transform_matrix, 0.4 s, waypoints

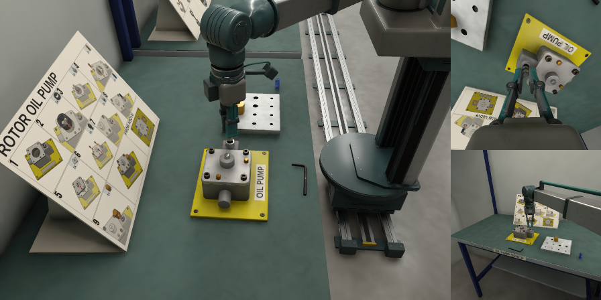R 575 695 971, 0 0 -100, -47 88 0, 12. Base. Camera 504 1326 1477, 10 -74 -67, -99 -10 -3
matrix: -0.884 -0.467 -0.002 0.575 -0.467 0.884 0.003 0.695 0.000 0.003 -1.000 0.971; gripper: 0.012
base: 0.000 0.000 0.000

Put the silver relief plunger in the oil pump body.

matrix: -0.884 -0.467 -0.014 0.575 -0.467 0.884 0.004 0.695 0.010 0.010 -1.000 0.962; gripper: 0.000
